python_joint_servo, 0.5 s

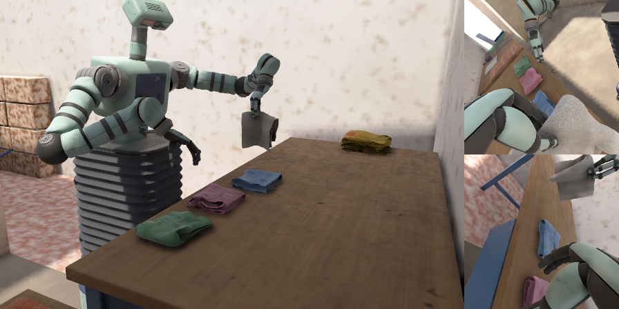R joints 14 55 -8 138 74 -88 13, 415 -241 891, 31 -21 -93, 57 82 0, 60, tips 13 3 105, 18 75 105, 4 76 105. L joints 73 49 -39 93 130 -104 -2, 511 116 1007, 0 9 -100, -1 100 9, 8, tips 12 -26 106, 18 -48 107, 3 -47 106. Torso joints 218. Base. Camera 1036 -1208 1214, -41 88 -25, 90 43 1
right.servo_j([0.250, 0.958, -0.141, 2.409, 1.296, -1.541, 0.224])
right.gripper.move(0.060)
right.move_thumb(0.013, 0.003, 0.105)
right.move_index(0.018, 0.075, 0.105)
right.move_middle(0.004, 0.076, 0.105)
left.servo_j([1.277, 0.859, -0.684, 1.619, 2.265, -1.812, -0.030])
left.gripper.move(0.008)
left.move_thumb(0.012, -0.026, 0.106)
left.move_index(0.018, -0.048, 0.107)
left.move_middle(0.003, -0.047, 0.106)
torso.move(0.218)
base.move(0.000, 0.000, 0.000)

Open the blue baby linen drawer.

right.servo_j([0.265, 0.954, -0.155, 2.410, 1.292, -1.553, 0.238])
left.servo_j([1.270, 0.864, -0.679, 1.616, 2.269, -1.813, -0.041])
left.gripper.move(0.000)
left.move_thumb(0.013, -0.033, 0.104)
left.move_index(0.017, -0.043, 0.105)
left.move_middle(0.003, -0.045, 0.104)
base.move(-0.030, -0.112, 0.004)
